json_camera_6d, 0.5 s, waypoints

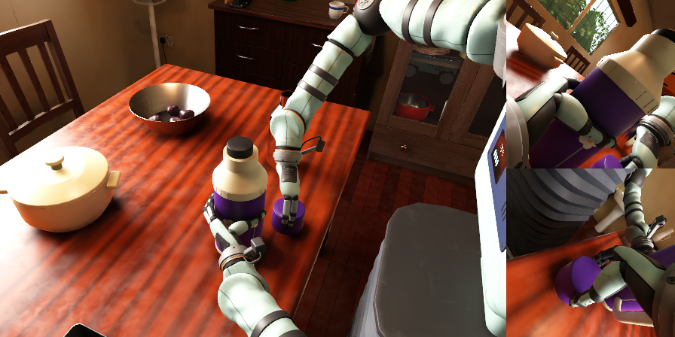R 83 99 876, -3 78 63, -7 62 -78, 69, tips 13 -1 105, 18 80 106, 3 79 105. L -29 77 775, 42 -58 70, 91 29 -30, 81, tips 14 13 102, 18 -97 98, 4 -98 100. Base. Camera 674, 4 -78 -63
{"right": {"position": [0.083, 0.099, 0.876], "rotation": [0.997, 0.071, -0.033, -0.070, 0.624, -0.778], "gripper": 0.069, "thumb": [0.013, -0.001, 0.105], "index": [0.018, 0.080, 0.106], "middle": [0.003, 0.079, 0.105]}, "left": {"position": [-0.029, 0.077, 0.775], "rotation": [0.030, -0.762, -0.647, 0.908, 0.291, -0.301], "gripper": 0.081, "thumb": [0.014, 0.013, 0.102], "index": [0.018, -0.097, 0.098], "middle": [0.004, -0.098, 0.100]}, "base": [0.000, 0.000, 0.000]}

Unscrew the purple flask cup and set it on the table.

{"right": {"position": [0.082, 0.110, 0.884], "rotation": [0.996, 0.083, -0.032, -0.077, 0.624, -0.777], "gripper": 0.054, "thumb": [0.014, 0.027, 0.104], "index": [0.017, 0.064, 0.106], "middle": [0.004, 0.068, 0.104]}, "left": {"position": [-0.029, 0.077, 0.776], "rotation": [0.028, -0.763, -0.646, 0.908, 0.289, -0.302], "gripper": 0.081, "thumb": [0.013, -0.020, 0.105], "index": [0.018, -0.078, 0.103], "middle": [0.003, -0.081, 0.103]}, "base": [0.000, 0.000, 0.000]}
